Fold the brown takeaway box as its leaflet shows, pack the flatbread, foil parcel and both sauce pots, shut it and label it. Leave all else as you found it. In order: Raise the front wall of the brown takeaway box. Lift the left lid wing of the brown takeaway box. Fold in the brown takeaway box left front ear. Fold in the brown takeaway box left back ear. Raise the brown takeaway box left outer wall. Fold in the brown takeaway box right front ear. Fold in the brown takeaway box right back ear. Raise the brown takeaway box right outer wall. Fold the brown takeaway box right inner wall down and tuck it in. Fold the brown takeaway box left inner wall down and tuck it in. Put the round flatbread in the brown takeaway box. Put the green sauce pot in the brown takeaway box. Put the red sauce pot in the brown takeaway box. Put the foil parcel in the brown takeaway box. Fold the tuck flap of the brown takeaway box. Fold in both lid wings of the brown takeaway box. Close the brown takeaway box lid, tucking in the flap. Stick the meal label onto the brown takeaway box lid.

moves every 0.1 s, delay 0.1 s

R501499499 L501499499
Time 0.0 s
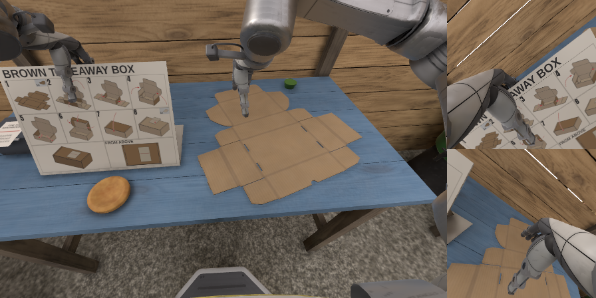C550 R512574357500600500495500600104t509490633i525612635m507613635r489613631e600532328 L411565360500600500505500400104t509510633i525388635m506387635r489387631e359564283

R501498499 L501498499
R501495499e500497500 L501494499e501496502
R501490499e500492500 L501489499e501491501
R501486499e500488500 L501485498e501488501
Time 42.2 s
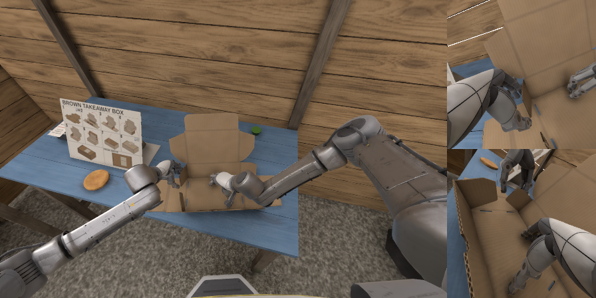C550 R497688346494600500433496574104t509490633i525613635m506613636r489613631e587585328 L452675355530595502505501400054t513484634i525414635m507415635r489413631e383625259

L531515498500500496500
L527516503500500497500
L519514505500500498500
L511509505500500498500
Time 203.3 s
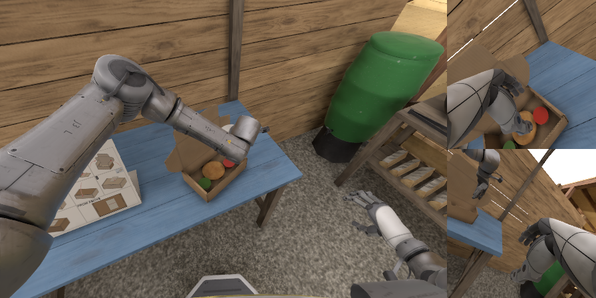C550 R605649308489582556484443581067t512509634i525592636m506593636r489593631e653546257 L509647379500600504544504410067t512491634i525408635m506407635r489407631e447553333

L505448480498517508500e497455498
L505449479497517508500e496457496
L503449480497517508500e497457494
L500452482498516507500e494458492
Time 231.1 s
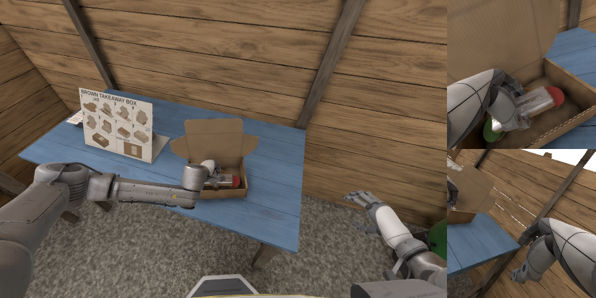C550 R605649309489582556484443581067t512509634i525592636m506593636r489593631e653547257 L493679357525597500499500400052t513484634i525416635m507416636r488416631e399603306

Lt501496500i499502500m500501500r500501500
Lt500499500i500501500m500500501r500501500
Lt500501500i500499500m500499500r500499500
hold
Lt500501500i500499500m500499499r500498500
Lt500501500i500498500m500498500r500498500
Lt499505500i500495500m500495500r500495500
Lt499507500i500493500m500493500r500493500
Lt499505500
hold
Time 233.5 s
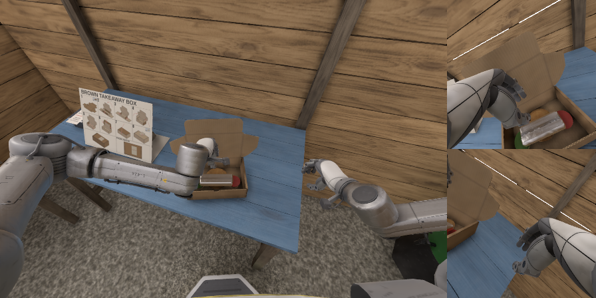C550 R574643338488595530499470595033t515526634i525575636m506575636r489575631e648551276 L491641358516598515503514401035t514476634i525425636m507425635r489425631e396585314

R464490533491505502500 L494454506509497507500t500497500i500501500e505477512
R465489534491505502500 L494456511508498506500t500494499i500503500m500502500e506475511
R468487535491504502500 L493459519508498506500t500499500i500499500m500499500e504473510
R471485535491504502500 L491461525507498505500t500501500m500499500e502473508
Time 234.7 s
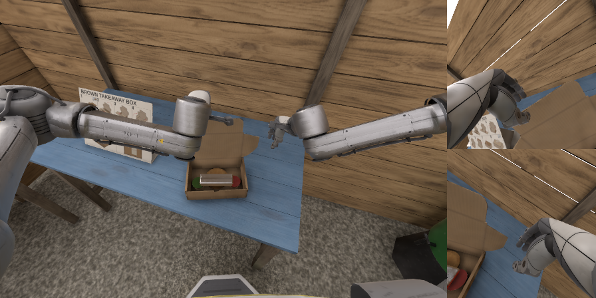C550 R547631370483598502513500599032t515527634i525574636m506574636r489575631e626542310 L484605375498593537504537407032t515473634i525425635m507425635r489424631e398561322

hold
L499499499
L499503500
L499510503
L498516506
L498518506
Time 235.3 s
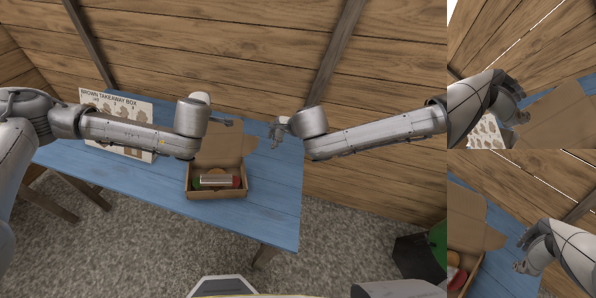C550 R547631370483598502513500599032t515527634i525574636m506574636r489575631e626542310 L484607376498593537504538407032t515473634i525425635m507425635r489424631e398563322

L499517506
L499516505e500507499
L498512504
L499507502
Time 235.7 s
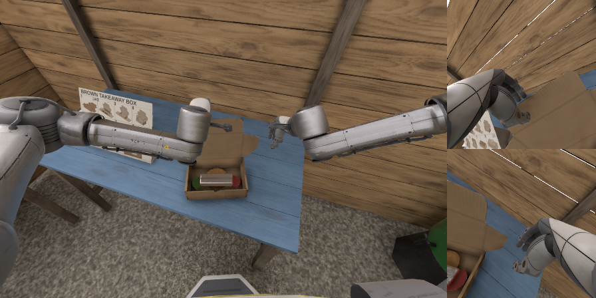C550 R547631370483598502513500599032t515527634i525574636m506574636r489575631e626542310 L484615379498593537504537407032t515473634i525425635m507425635r489424631e399567321

L499504501
L499502500
hold
hold
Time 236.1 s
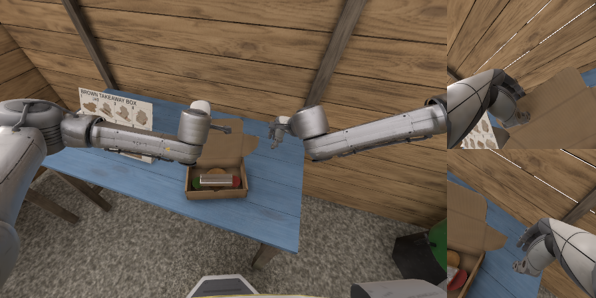C550 R547631370483598502513500599032t515527634i525574636m506574636r489575631e626542310 L484617381498593537504537407032t515473634i525425635m507425635r489424631e399568321

hold
Lt500497500i500503500m500503500r500504500
Lt501496500i500505500m500505500r500505500
Li500505500r500505500
Lt501496500i500505500m500505500r500505500
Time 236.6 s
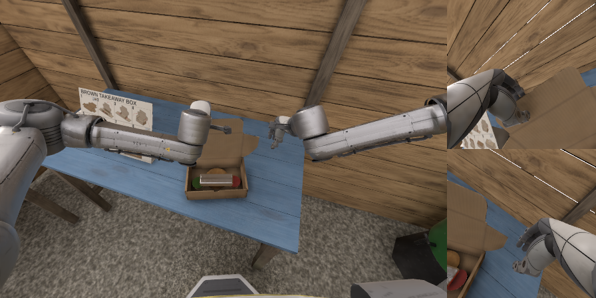C550 R547631370483598502513500599032t515527634i525574636m506574636r489575631e626542310 L484618381498593537504537407026t515470634i525429635m507428635r489428631e399568321

Li500505500m500505500r500505500
Lt500497500i500505500m500505500r500505500
Lt500497500i500505500m500505500r500505500
Lt501497500i500505500m500505500r500505500
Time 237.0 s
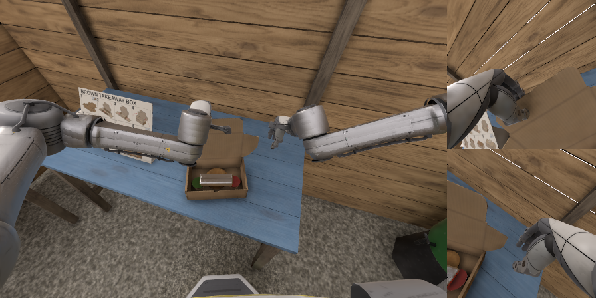C550 R547631370483598502513500599032t515527634i525574636m506574636r489575631e626542310 L484618381498593537504537407016t516467634i525435635m507434635r489434631e399568321

Lt501497500i500505500m500505500r500505500
Lt501496500i500505500m500505500r500505500
Li500506500m500505500r500505500
Lt501496501i500505500m500505500r500505500
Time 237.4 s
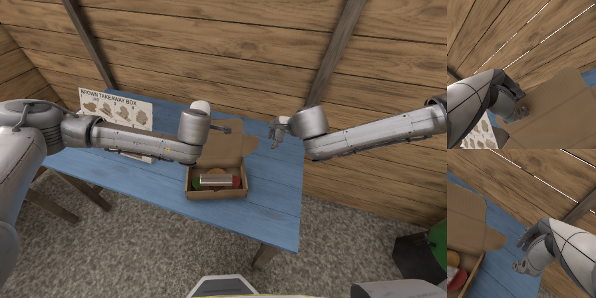C550 R547631370483598502513500599032t515527634i525574636m506574636r489575631e626542310 L484618381498593537504538407006t516463634i525441636m507440635r489440632e399568321

Lt501496501m500504500
Lt500496499i499503499m500501500r500502499
Lt501485494i498509496m500503498r500503499
Lt503476489i497514493m499506496r500505498
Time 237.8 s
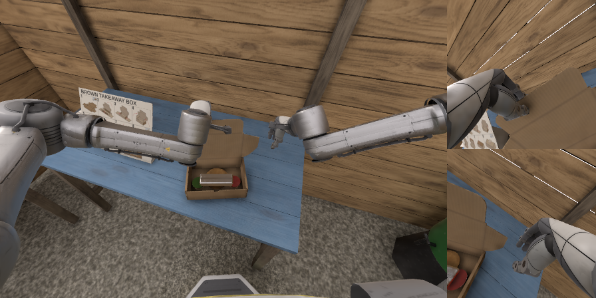C550 R547631370483598502513500599032t515527634i525574636m506574636r489575631e626542310 L484618381498593537504537407002t517461635i525444636m507444636r489443632e399568321

Lt503473488i497514493m499507496
Lt503473488i496515494m499508496
Lt503473489r500505498
Lt502474489
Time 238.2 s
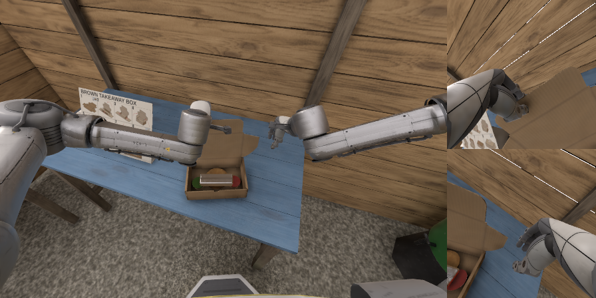C550 R547631370483598502513500599032t515527634i525574636m506574636r489575631e626542310 L484618380498593537504537407000t517459634i522445635m506445635r489444632e399568321

Lt502473489i500515493
Lt502473488i501515493m500506497
L499499498t502473488
L499499497501500499500t502473488i503515493
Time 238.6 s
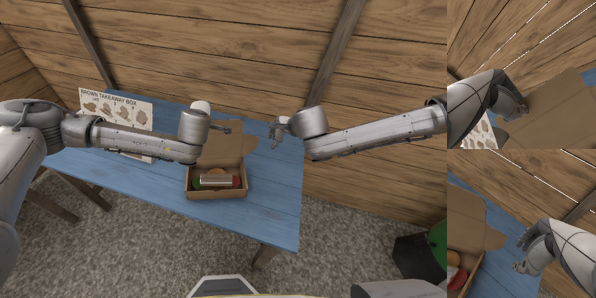C550 R547631370483598502513500599032t515527634i525574636m506574636r489575631e626542310 L484618380498593537504537407000t517460634i518446635m506445635r489444631e399568321

L499499494503500500500t501473488
L500500489506500500500t501473488
L500501483508500500500t501473488i503516493
L500502479510500500500t501473488e501513497
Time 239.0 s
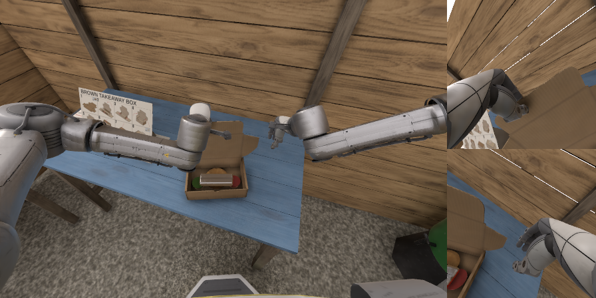C550 R547631370483598502513500599032t515527634i525574636m506574636r489575631e626542310 L484618377498591542503542409000t517460634i518446635m506445635r489444631e399570320

L501503478511500500500t500473488e503515497
L501504479512500500500t500473488e504516497
L500504482512500500500t500473488i502517492e505516497
L500504487512499500500t499473488e506515498
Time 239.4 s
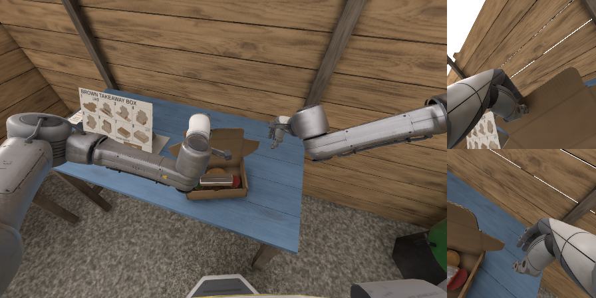C550 R547631370483598502513500599032t515527634i525574636m506574636r489575631e626542310 L484619369498582557503557418000t517460634i519446635m506445635r489445631e399576319

L500505491513499500500t499473488i501515493
L501506493513500500500t499473489i497510496
L501508493512500501500t499473489i496508497
L500511494512500501500t499474488i496509496
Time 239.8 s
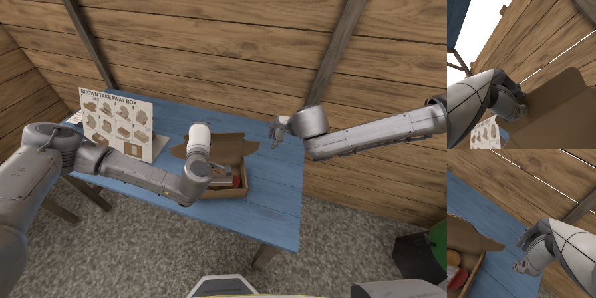C550 R547631370483598503513500599032t515527634i525574636m506574636r489575631e626542310 L484620366497570571503571430000t517459634i526445636m506445635r489444632e401582318

L500514497512500501500t498475489i497514494m499508496r500506497e508513498
L500517501511500500500t498476490e508516496
L500520505510500500500t498478490m499510495e504523491
L499523509508500501500t502476490i494517493m500509496r500505498e504525489
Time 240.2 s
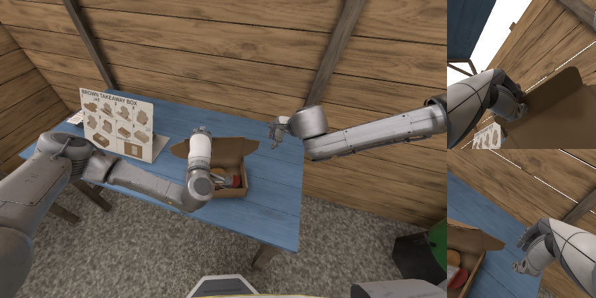C550 R547631370483598503513500599032t515527634i525574636m506574636r489575631e626542311 L485623366497557582502582444000t517457633i527444636m506443635r489443631e404588317

L499523512507500501500t502476489r500503499e506517493
L499521513506500500500t503475489
L499518510504500500500t503473488m500508496
L499516507502500500500t503474488i499517492
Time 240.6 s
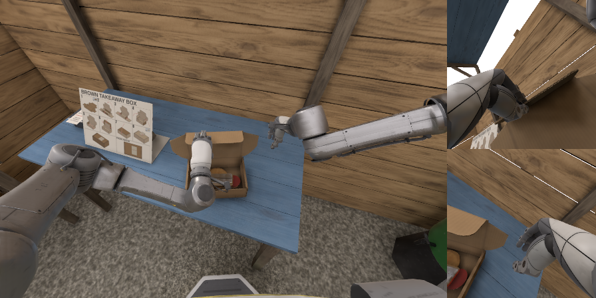C550 R547631370483598503513500599032t515527634i525574636m506574636r489575631e626542311 L484630371496546589502589454000t517459634i522443636m506442635r489444631e406596314

L499513505t503474488m499511495r500502499
Lt503474488i496519491m499511495r500504498
L500509502t503474488i492517492
Lt503473489r500503499
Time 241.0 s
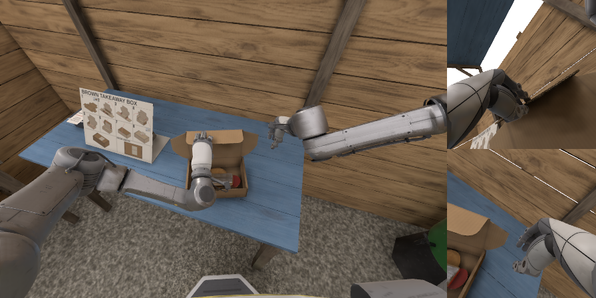C550 R547631370483598503513500599032t515527634i525574636m506574636r489575631e626542311 L484632373496542590503591458001t517460634i531444636m507441636r488444631e408598314

Lt503473489i491516493
L500508500496501501500t503473488
Lt503473489
Lt503474489i493518492
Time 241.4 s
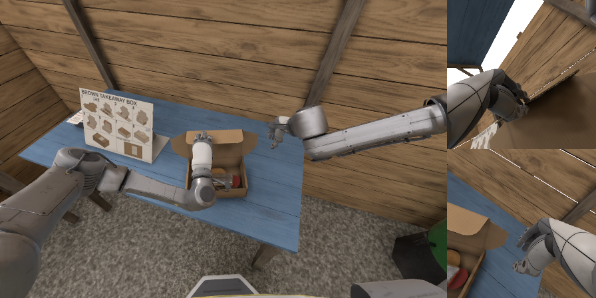C550 R547631370483598503513500599032t515527634i525574636m506574636r489575631e626542311 L484632373496542591503591458002t517459634i528442636m507440636r488443631e408598313

Lt503474489
L500505499495501501500t501486496i495510497m499506498r500502499
L500502497494501501500t500499500i497500500m500499500r500499500
L500498497493501501500t500500499i498499500
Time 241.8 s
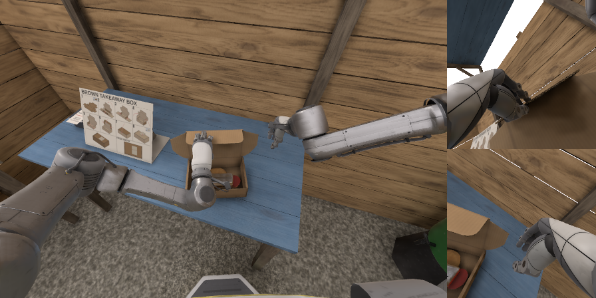C550 R547631370483598503513500599032t515527634i525574636m506574636r489575631e626542311 L484632372496543590503590457003t517460634i530442637m507440636r488443631e408598313

L500494496493501501500i499499500m500499500r500499500
L500491495494501500500t500500499m500499500r500499500e495490504
L500489493495500500500t500501500i499499500m500498500r500498500
L500487491495500500500t499505500i500494499m500494499r500494500
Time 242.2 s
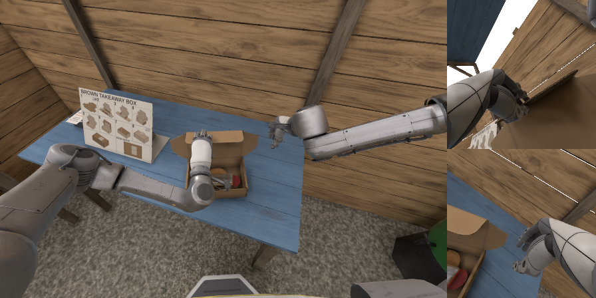C550 R547631370483598502513500599032t515527634i525574636m506574636r489575631e626542310 L484629370497550586502587450005t517460633i529440637m507439636r488441631e406595313

L500484488494500500500t499509501i500487499m500492500r500489500
L499480485494500500500t498511501i499483498m499490500r500489500
L498478482494500500500t498510501i498489499m499491500r500489500e491500495
L493480483492499499500t499506500i497497500e487502492
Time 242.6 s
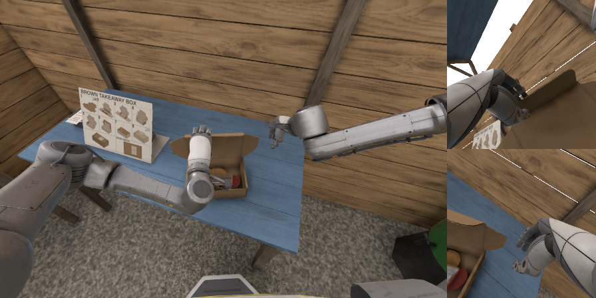C550 R547631370483598502513500599032t515527634i525574636m506574636r489575631e626542310 L484622364497558582502582442027t515470634i528426635m507429636r488430631e403592313

L486484486490498497500t500502500m500498500
L477488491488498496500t500499500r500499500
L469493495486498495500
R497499500 L465496497484497494500e465482485
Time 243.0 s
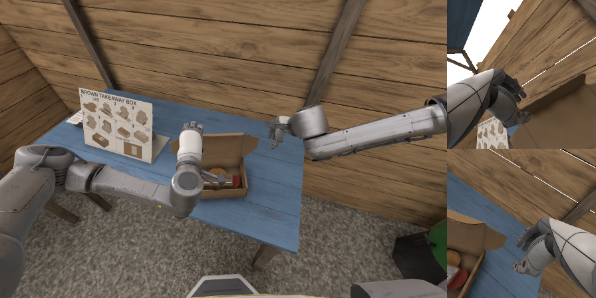C550 R547631370483598502513500599032t515527634i525574636m506574636r489575631e626542310 L477617359498571570507570429032t515473634i525425636m507426636r488425631e395591310

R496499502 L464497498484496494500e465478485
R492498507 L466498502484496494500e467478484
R487497513 L469501507484497494500e471476485
R483497518 L473505515484497494500
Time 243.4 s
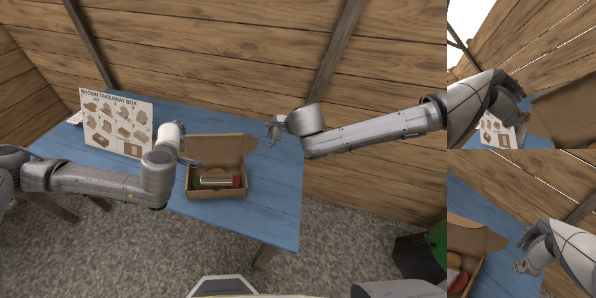C550 R545630373483598502513500599032t515527634i525574636m506574636r489575631e625542312 L463617359502586551517550415031t515473634i525425636m507426636r488425631e380583303

R480497520500499500500 L477508523484497494500
R481497519e479497517 L480510527483496494500
R485497515 L482511529483496494500
R491497510 L483512527485497495500
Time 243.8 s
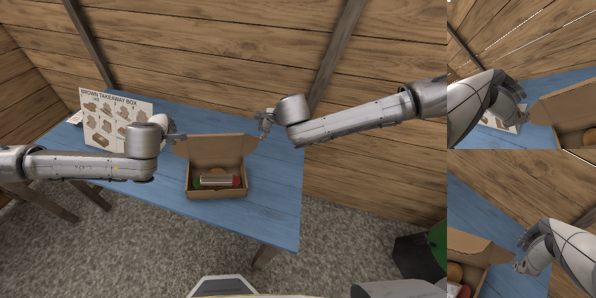C550 R537630381483598502512500599032t515527634i525574636m506574636r489575631e617542318 L453622368509596527525524406031t515473634i525425636m507426636r488425631e372574299

R496498504 L486513522486497495500
L491512515488498495500
L495510508492498497500e504495506
L498506503496499498500
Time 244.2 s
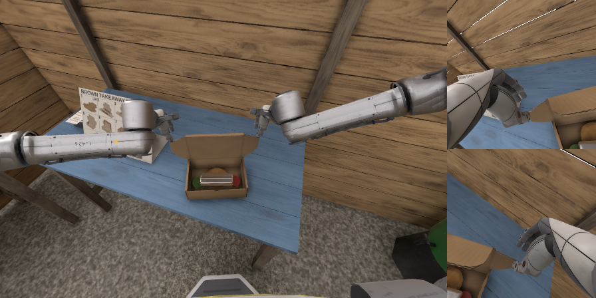C550 R535629383483598502512500599032t515527634i525574636m506574636r489575631e614541320 L448628376516598508529503404031t515473634i525425636m507426636r488425631e372569300

L500503500
hold
L500499499500500501500
L500499499
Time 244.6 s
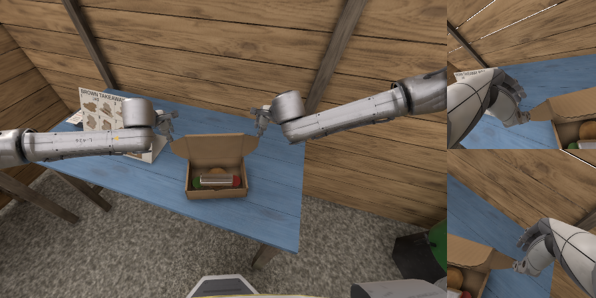C550 R535629383483598502512500599032t515527634i525574636m506574636r489575631e614541320 L448629377517598505530500405031t515473634i525425636m507426636r488425631e372568300

hold
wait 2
R501499498
hold
hold
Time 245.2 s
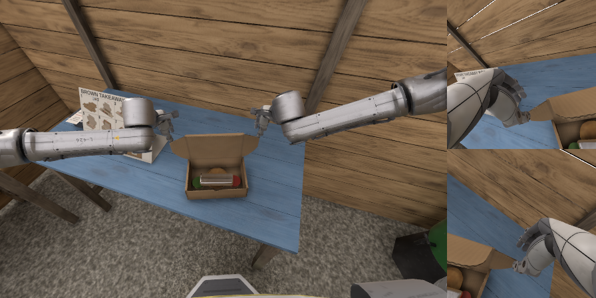C550 R535629383483598502512500599032t515527634i525574636m506574636r489575631e614541320 L448629377516599505530500405031t515473634i525425636m507426636r488425631e372568301

hold
R499508498500499500500 L501507498
R497516497 L502516496
R496519497500499500500 L503520497
R497519498 L503519499
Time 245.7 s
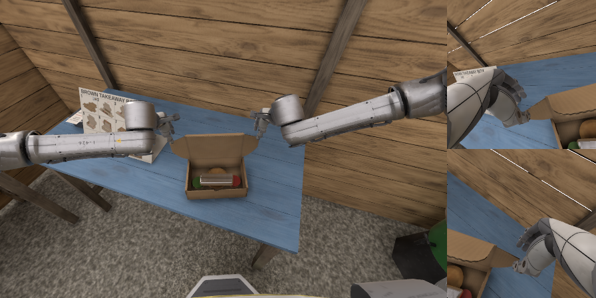C550 R535633382483598502511500599032t515527634i525574636m506574636r489575631e614544321 L448633376516599505530500404031t515473634i525425636m507426636r488425631e373571301

R497518499 L503518499
R497515499e492511506 L503515499
R498510499 L502511499
R499506499 L501507499
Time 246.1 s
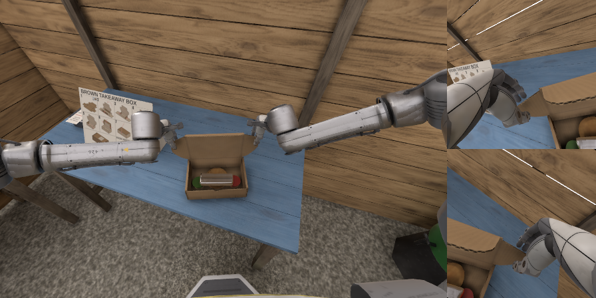C550 R533641382483598502511500599032t515527634i525574636m506574636r489575631e612550322 L450640376516599505530500404031t515473634i525425636m507426636r488425631e375576300

L501503499
hold
hold
hold
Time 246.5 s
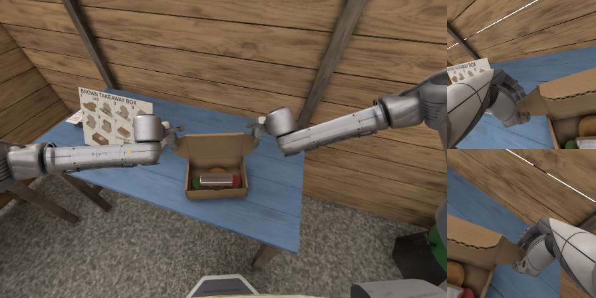C550 R533642382483598502511500599032t515527634i525574636m506574636r489575631e611551323 L450642376516599505530500405031t515473634i525425636m507426636r488425631e375578300

Rt501503500i500495500m500495500r500496500 Lt501496500i500504500m500504500r500504500
Rt501505500i500494500m500494500r500495500 Lt501494500i500506500m500505500r500505500
Ri500493499m500494499r500495500 Li500506500m500506500r500505500
Rt501504500i500493499m500494499r500495500 Lt501495500i500506500m500506500r500505500
Rt501504500i500494500m500494500r500495500 Lt501496500i500506500m500506500r500505500
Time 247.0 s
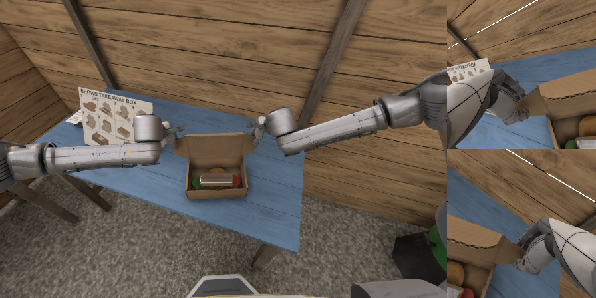C550 R533642382483598502511500599020t515531634i525568635m506568635r489569631e611551323 L450642376516599505530500405020t516467634i525431636m507431636r488430631e375578300

Rr500495500 Lt501496500i500506500m500506500r500506500
Rt501504500i500496500m500495500r500495500 Lt501496500i500506500m500506500r500506500
Rt501504500i500494500m500494500r500495500 Lt501496500i500506500m500506500r500506500
Rt501504500r500495500 Lt501496500i500506500m500506500r500506500
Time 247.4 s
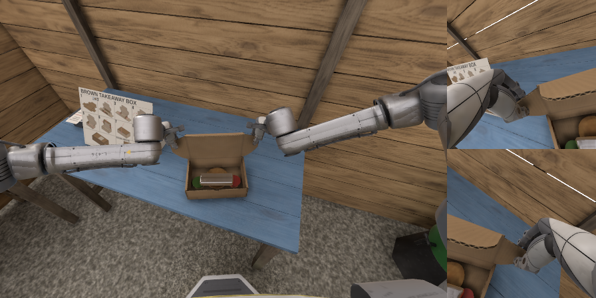C550 R533642382483598502511500599010t516535634i525562635m506562636r489563631e611551323 L450642376516599505530500405007t516462634i525439636m507439636r488437632e375578300

Rt501504500i499494500m500494500r500495500 Lt501496500i500506499m500505499r500506500
Rt501504500r500495500 Lm500502499r500505500
Rt501504500m500499499r500496500 Lt501491497i498505498m500503498r500507500
Rt500505498i499497498m500498498r500495500 Lt502482493i497509496m499506497
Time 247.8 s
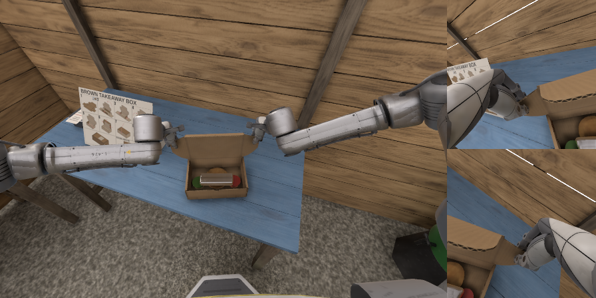C550 R533642382483598502511500599001t517539635i525556636m507557636r489557632e611551323 L450642376516599505530500405001t517460635i526444635m507442636r488444632e375578300

Rt501514495i498492497m500495497r500495500 Lt503475489i497513494m499508496
Rt502522490i497487494m499491496 Lt502476490
Rt502523490m499491496 Lt502476490i497513494m500509496
R500499498t502523491i498486494m499491496 Lt502477490
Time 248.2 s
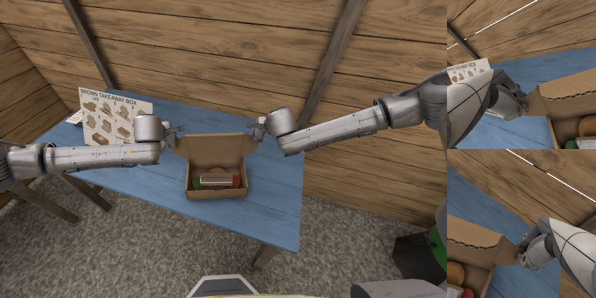C550 R533642382483598502511500599000t517541633i523554635m506557636r489552632e611551322 L450643376516599505530500405000t517458634i526445635m506443636r488448632e375578300

Rt502523491 Lt502477490m499509496
Rt502523491i498487494 Lt502477490
Rt502523491 Lt502477490
Rt502523490 Lt502477490
Rt502523490 Lt502477490
Rt502522490 Lt501477490
R500499498500501500500t502522490m500491495 L500499498500499500500t501477490
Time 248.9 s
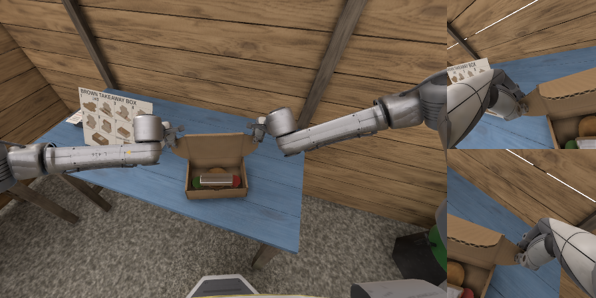C550 R533642382483598502511500599000t517542634i525554635m506557636r489551632e611551322 L450642376516599505530500404000t517458634i524445635m506443636r488448632e375578300

R499499495500504500500t502522491 L500499497500497500500t501477490e503498503
R499499492500508500500t501522491 L501499495500495500500t501477490
R498499490500511500500t501522491m499491496 L502499493500493500500t501477490r500501499
R498499488500514500500t502523491 L503499492500491500500t501477490
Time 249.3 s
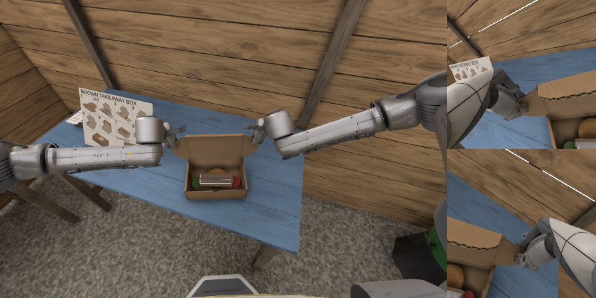C550 R533643380483598503519500598000t517541633i525554635m507557635r489551632e611552323 L450643375516599506535500406000t517458634i524444635m506443636r488448632e376578301

R497500487501514501500t502522491 L503499491501490499500t501477490
R495500487501513502500t502522491 L504499491501491498500t500477490
R495500487501511502500t501522491m499490495 L506500490502492497500t500477490
R494501487502508503500t501522491 L508500490503493497500t500477490
